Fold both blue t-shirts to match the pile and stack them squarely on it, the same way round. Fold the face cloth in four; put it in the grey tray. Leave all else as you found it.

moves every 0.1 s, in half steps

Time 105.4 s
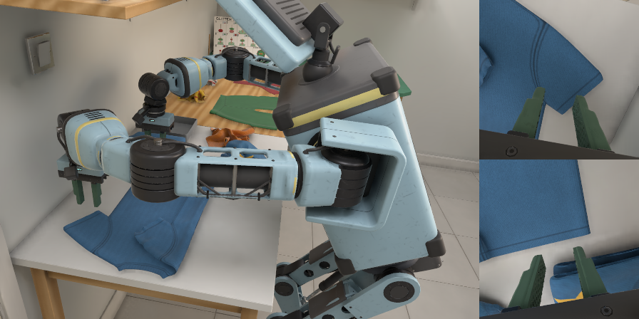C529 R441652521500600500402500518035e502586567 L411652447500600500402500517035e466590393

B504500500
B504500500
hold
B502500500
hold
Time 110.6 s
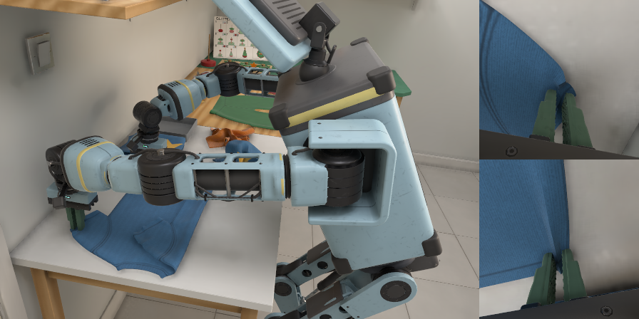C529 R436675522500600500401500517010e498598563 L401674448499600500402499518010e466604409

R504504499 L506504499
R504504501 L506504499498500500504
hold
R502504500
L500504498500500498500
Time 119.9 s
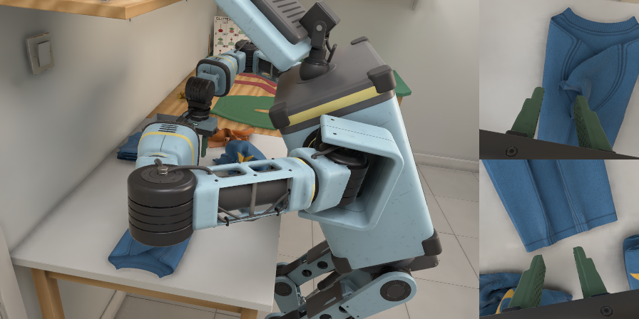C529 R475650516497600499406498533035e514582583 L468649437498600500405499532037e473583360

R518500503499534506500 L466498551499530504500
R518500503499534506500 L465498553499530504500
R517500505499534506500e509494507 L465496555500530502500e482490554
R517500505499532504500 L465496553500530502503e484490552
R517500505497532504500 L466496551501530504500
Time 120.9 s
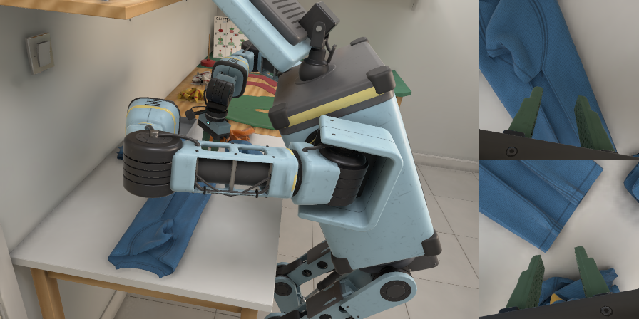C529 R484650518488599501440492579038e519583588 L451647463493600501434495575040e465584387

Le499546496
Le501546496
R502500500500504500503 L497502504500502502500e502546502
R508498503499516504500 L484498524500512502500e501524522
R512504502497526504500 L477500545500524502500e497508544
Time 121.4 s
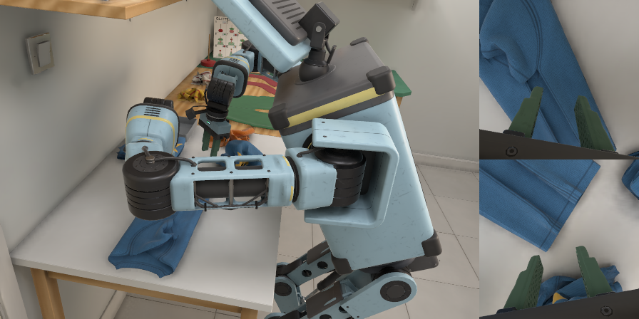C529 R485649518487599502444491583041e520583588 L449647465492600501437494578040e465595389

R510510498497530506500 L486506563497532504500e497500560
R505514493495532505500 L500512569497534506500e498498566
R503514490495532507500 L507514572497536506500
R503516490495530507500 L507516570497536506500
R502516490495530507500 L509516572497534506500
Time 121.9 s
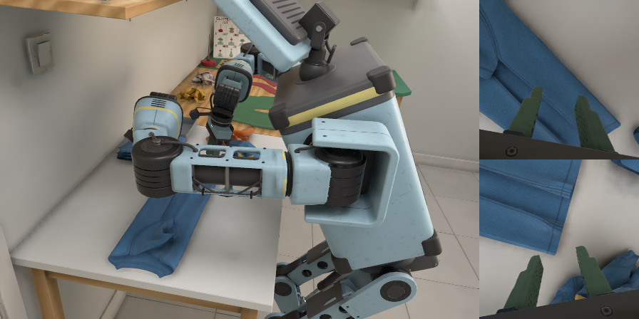C529 R487652516483598502468492594041e519585588 L448650481489599501462495592040e465595406

R502516490495530505500 L509516570497534504500
R502514488495530505500e487508490 L507514570497534504500
R504514488495530507500 L507516572497534506500
R502514490495530507500 L509516572497534506500
R501516492493530507500 L509516572495534505500
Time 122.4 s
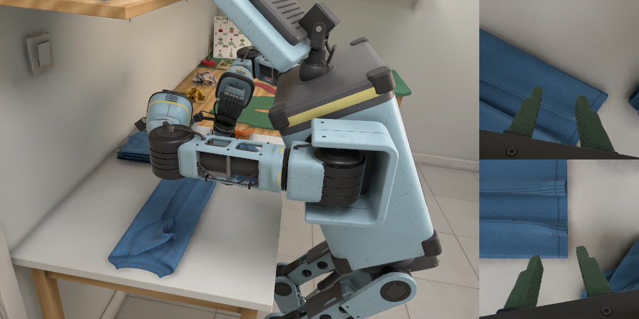C529 R487657513477597504499496600041e516589586 L451654502485599502496497600040e469597425

R502516490493530507500 L507514572495534505500
R503522490495528505500 L508522566497532504500
R501544492 L505550545500518502500
R499560496e493534491 L502572525
R498542498500500500500e495520493 L500552510
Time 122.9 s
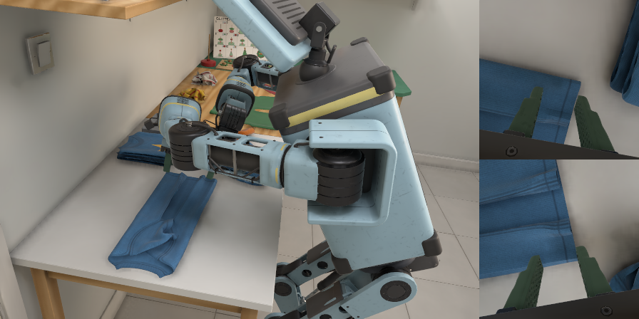C529 R488666511475597504517500599041e514597583 L452665517483599503517500599040e477602440

R500514498
hold
L500498500
R500502500 L500502500
R505514497 L498514500
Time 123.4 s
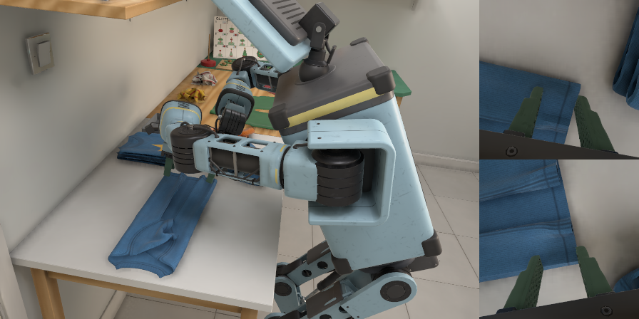C529 R488668511475597505517500599041e514597583 L452667517483599503517500599040e478603441

R507524493 L496526497
R505524495 L496524497
R500518498 L498518498
R500514498500500500497 L500514500
R500512498500500500509 L502514500
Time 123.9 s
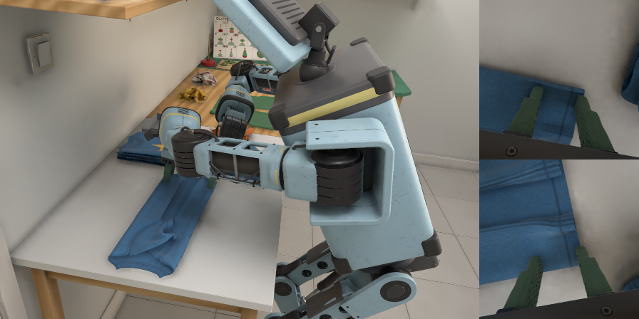C529 R489674510475597505517500599039e513601582 L452673517483599503517500599040e479606441

R500508500
L500506500
hold
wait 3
R500506500 L498504498
R500504498500500500495 L499504496500502500496
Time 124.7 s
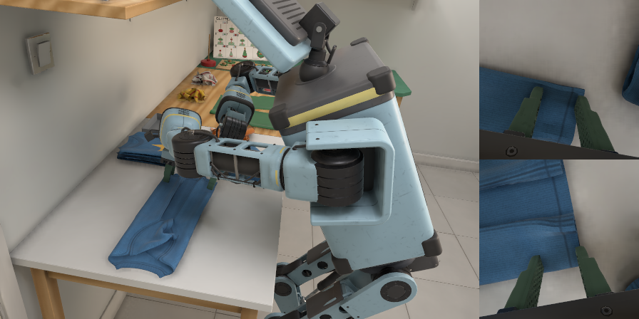C529 R489674509474596505517500599040e513602581 L452673517483598503517500599040e479607441

R499504496 L499504494
R499506496500500498496 L499504494498500500494
R499504496 L499504494
R501504496498500500495 L499504496500500500496
R499506496 L497504493
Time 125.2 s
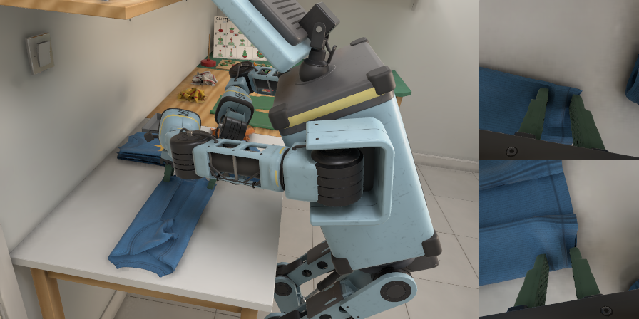C529 R488674508474597504517500599027e512602580 L452673516483598504518500598027e478607440

R499504496500500500495 L497504493500500500495
R499504496
R499506496500500500495 L499504496498500500495
R499506496 L497504493
R499504496500500498495 L497504493500500500495
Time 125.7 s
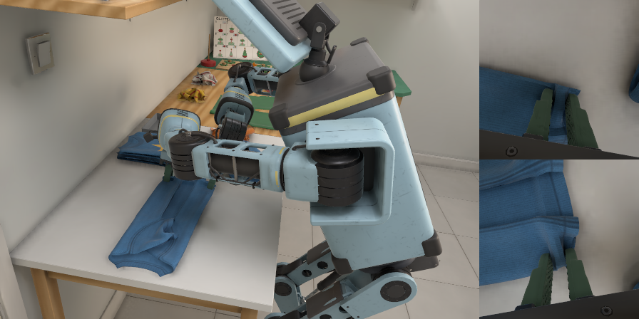C529 R488674507474596505517500599017e511602580 L452673515483598503518500598018e477607439

R499504496 L497504493
R499504496500500500496 L499504494500498500496
R501504496 L499504494
R501504496
L499504496
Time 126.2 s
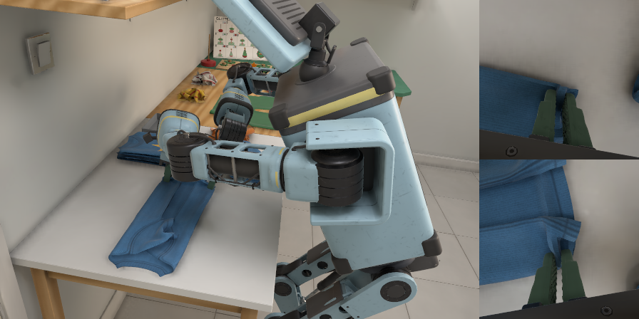C529 R488674506474596505517500599008e510602578 L451673513483598503517500599010e477607437

hold
hold
R500504500500500500497 L498504498498500500497
hold
hold
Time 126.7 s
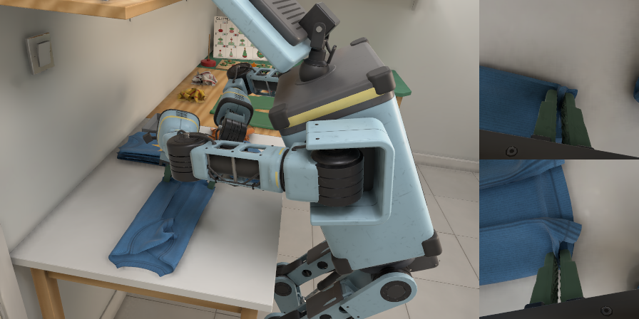C529 R488674506474596505517500599005e510603578 L451673513483598503517500598008e477607437

L498504500500500500500
hold
hold
R500504502500500498490
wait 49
R500484502504500499500e491482493 L498484498504500499500
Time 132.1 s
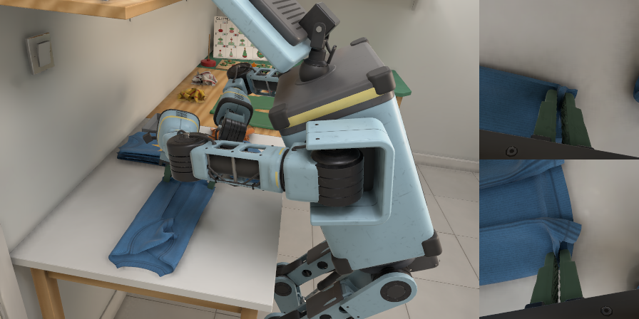C529 R488674506474597505517500599005e510603578 L451673513483598503517500598008e477607437

R500462502509500497500e484470487 L498462498509500497500
R500448500512500498500e478464483 L498450498512500498500
R502448500512500498500e479466479 L500450498512500498500
R500446500512500498500 L500450500512500498500
R500448502512500498500 L500450500510500498500
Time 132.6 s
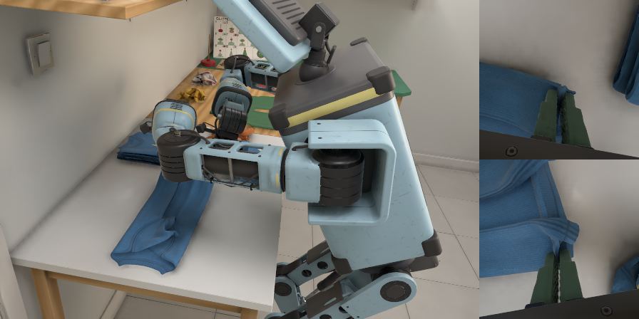C529 R488661506476596514517490598005e505594574 L451661513485598513517490598008e472602430

R500448502512500498500 L500450500510500498500
R500448502512500498500 L500450500510500498500
R501446504512500498500 L500448502512500498500e489476480
R503444507512500498500 L501446506512500498500
R503444509512500498500e494452485 L501444508512500498500
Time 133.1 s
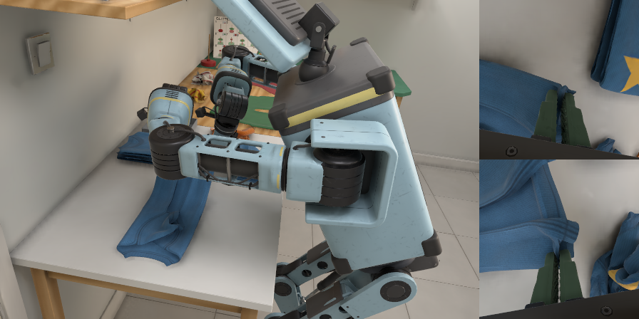C529 R488647507478594524517479596005e502584570 L451647513487596523517479596008e469597424

R502444510512500498500e498438488 L502442510510500498500
R501442508510500498500e502430486 L500442510510500500500e496486497
R503442509510500498500e506426485 L501442508512500498500e495484493
R503442509512500498500e511424481 L501442508512500498500e496474487
R501444508512500498500e515424480 L501442506510500498500e497474491
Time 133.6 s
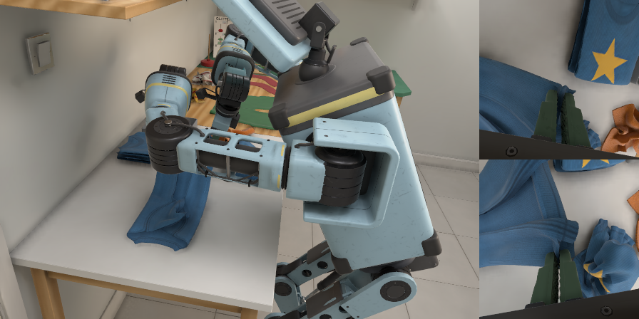C529 R489631509479592534516469594004e503566567 L452631516488593534516469593008e468591422

R501450504509502497500e517434484 L501450504506500499500
R500452500e517450493 L500454500
R500456498 L500456500
R499462494 L499462496
R496482475 L495482477
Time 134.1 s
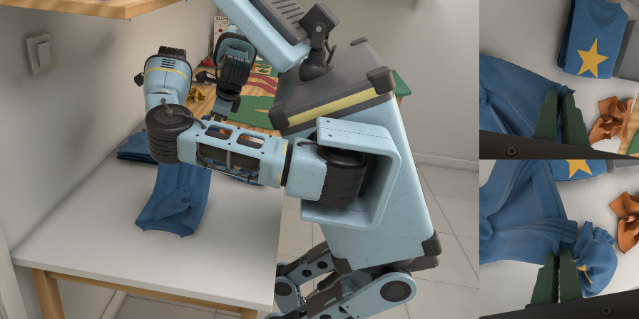C529 R489619509480591537517466592004e507554564 L452619516489593536516466593008e468585422

R493502456 L491504454
R490514446 L488516444
R490514448 L490514448
R495510467 L495508469
hold
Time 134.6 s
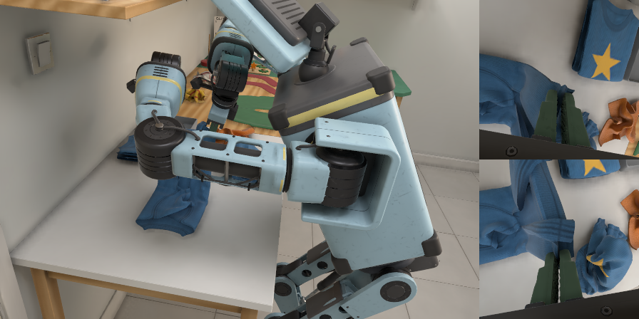C529 R487621497481591538517465592004e501554553 L450621504489593536516466593008e465588410

L502502500
R500500502
hold
hold
L498500500
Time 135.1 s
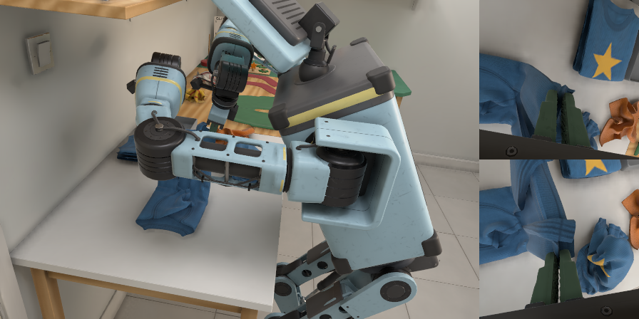C529 R487621498480591537517465592004e501554553 L450621504489593536516466593008e465588410

hold
hold
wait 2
Re504490499
Re511474496
Re515464492 L500498500
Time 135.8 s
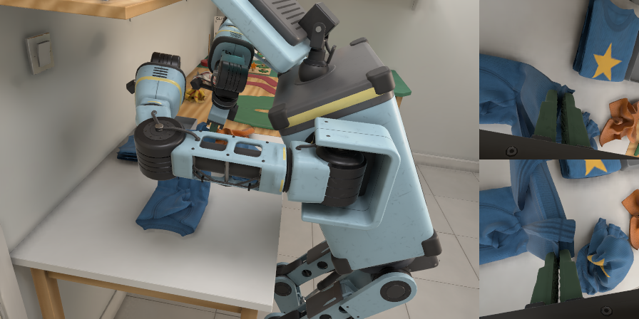C529 R487621498480591537517466592004e502552552 L450621504489593536516466593008e465588410

Re516464490
R499514494 L499514494
R497532483e480520483 L497534483
R495544477 L493546477
R493546477 L495546477
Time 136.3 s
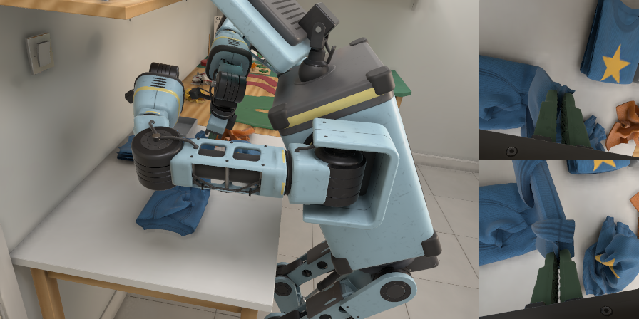C529 R486628494481591538516465592004e500552547 L449628501489593536516466593008e465592407

R494542471 L496540471502500500500
R495536465 L495536465e499516455
R494530459502498500500 L492532458502500498500e499514451
R493530456504500499500 L491530456504500499500e501520452
R492530458504500499500 L493532456
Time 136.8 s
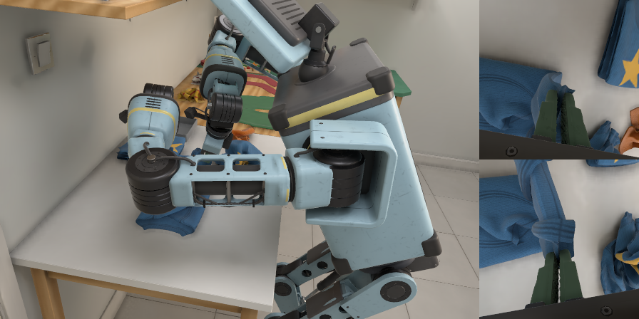C529 R484637484481590539516463592004e494557536 L447637490489592538516463592008e465598395

R492530458 L492530458502500500500
R492532460502500500500 L494534461504500499500
R494536461504500501500 L494536463504500499500
R494538461504500499500 L494538461504500499500
R494538463504500499500 L492538462504500499500
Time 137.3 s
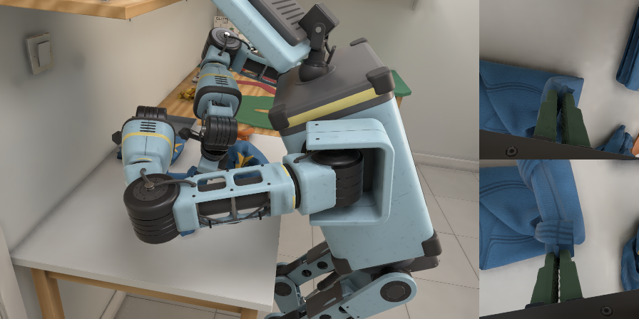C529 R483646474481589542516461591004e490565522 L445646481490591541516461591007e467604383

R494538463504500499500 L492540462504500499500
R492538462504500501500 L494538463504500501500
R494542463504500501500e492550460 L494540463504500501500
R493544465e490566472 L493544465e509510479
R493546467500498500500e493574479 L493546467e515518470
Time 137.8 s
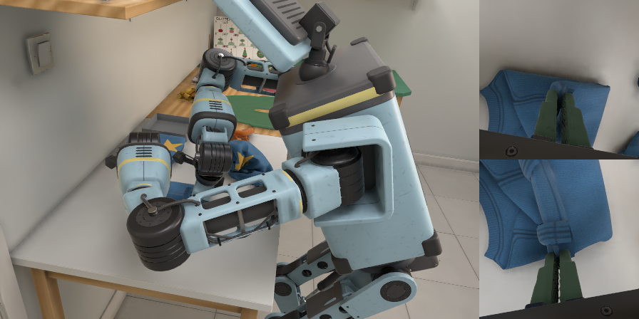C529 R480658463482587545516457589004e488577511 L443658470490589544516458589007e471609373

R493546467e497578483 L495546465
R495544467e500576484 L495544467
R494544471e503570478 L494542471
R497530479500500500500e504546486 L497532481
L497510491
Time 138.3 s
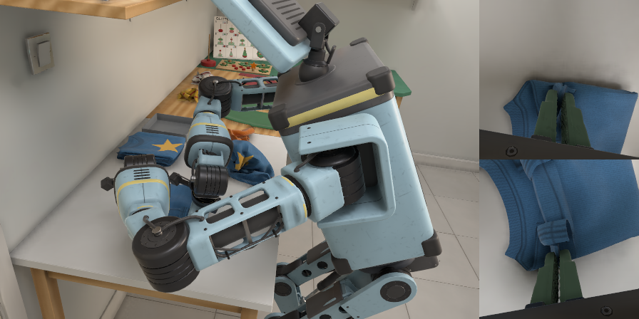C529 R479668456482587545516457589004e488595506 L442668463490589544516457589008e474615367

hold
R500502502
hold
R500500500
hold
L500500502
hold
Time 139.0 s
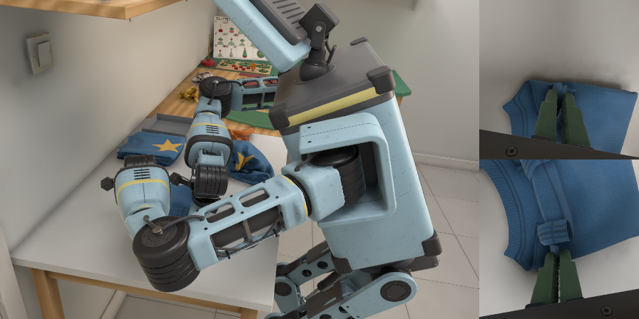C529 R479668457482587545516458589004e488595506 L442668463490589544516458589008e474614367

hold
hold
R499504494494500501500 L499500494494500501500
R498508488488500502510 L498502488488500502505
R498506488486500502505 L498502488486500502500
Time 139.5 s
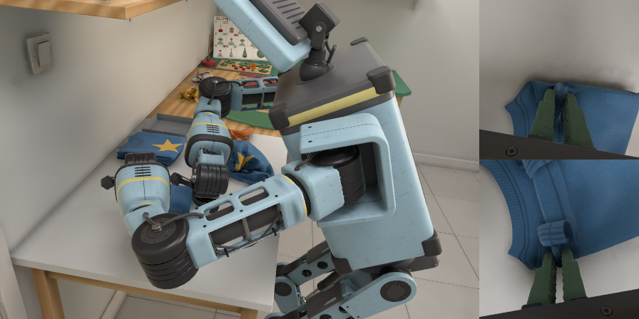C529 R479669455481590540516463592014e488596507 L442668461489592539516463592013e474614367

R498502490486500502510 L500500490486500502507
R499500492485500504500 L499500492486500502500
R499500492483500503516 L499500494483500503510
R497500493484500502500 L497500493483500503500
R499500492486500502500 L499500492485500504500
